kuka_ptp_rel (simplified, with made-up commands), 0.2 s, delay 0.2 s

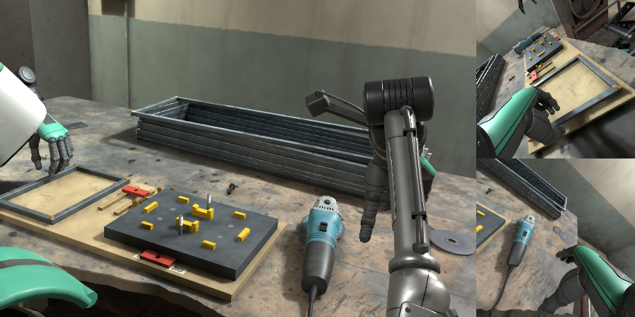R joints 108 66 -51 96 76 -91 23, 608 -347 204, 0 1 -100, 100 5 0, 96, tips 15 -12 123, 21 106 124, 4 106 125, -13 107 122, -28 104 102. L joints 147 58 -142 54 152 -89 -92, 573 461 58, -8 2 -100, -21 98 4, 30, tips 15 -24 125, 21 -70 126, 4 -69 126, -12 -70 122, -28 -72 109. Torso joints 75. Base. Camera 6 -509 500, 77 53 -35, 59 -80 7

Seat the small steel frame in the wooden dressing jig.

R: PTP_REL {A1 0.13, A2 -0.04, A3 0.06, A4 -0.02, A5 0.01, A6 -0.12, A7 0.00}
L: PTP_REL {A1 -0.97, A2 0.63, A3 1.76, A4 0.21, A5 -1.18, A6 0.06, A7 0.32}
L: GRIP(26.7)
L: SET_index({index_x 0.0, index_y 2.7, index_z 0.2})
L: SET_middle({middle_x 0.0, middle_y 1.0, middle_z 0.0})
